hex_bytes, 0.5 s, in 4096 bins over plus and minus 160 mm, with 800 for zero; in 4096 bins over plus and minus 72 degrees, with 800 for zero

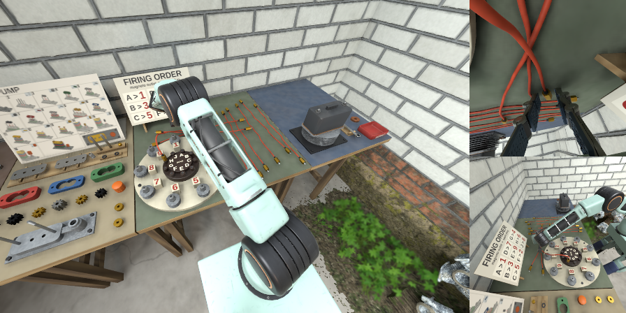R -144 562 727, 55 69 47, -64 0 77, 32. Base. Camera 591, 0 76 65, 100 0 0

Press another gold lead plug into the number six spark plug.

81E7FF852800800800C4E800800800
